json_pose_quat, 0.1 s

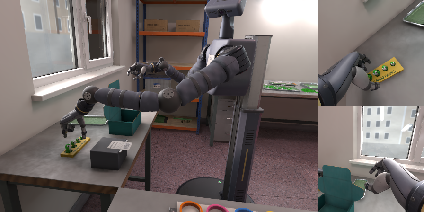R 551 -151 263, 55 56 -62, 81 -20 55, 19, tips 15 23 124, 16 70 126, 7 44 74, -10 40 66, -21 39 60. L 748 279 64, 0 -1 -100, -100 10 0, 47, tips 15 -4 124, 15 -89 126, 6 -44 74, -10 -40 66, -21 -39 59. Base. Camera 368 1098 467, 1 -95 -30, -100 -2 2
{"right": {"position": [0.551, -0.151, 0.263], "rotation": [0.004, -0.638, -0.633, -0.438], "gripper": 0.019, "thumb": [0.015, 0.023, 0.124], "index": [0.016, 0.070, 0.126], "middle": [0.007, 0.044, 0.074], "ring": [-0.010, 0.040, 0.066], "little": [-0.021, 0.039, 0.060]}, "left": {"position": [0.748, 0.279, 0.064], "rotation": [0.003, 0.671, -0.741, 0.001], "gripper": 0.047, "thumb": [0.015, -0.004, 0.124], "index": [0.015, -0.089, 0.126], "middle": [0.006, -0.044, 0.074], "ring": [-0.010, -0.040, 0.066], "little": [-0.021, -0.039, 0.059]}, "base": [0.000, 0.000, 0.000]}

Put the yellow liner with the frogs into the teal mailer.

{"left": {"position": [0.747, 0.278, 0.035], "rotation": [-0.002, 0.671, -0.741, 0.001], "index": [0.015, -0.089, 0.125], "middle": [0.006, -0.044, 0.075], "ring": [-0.010, -0.040, 0.065]}}
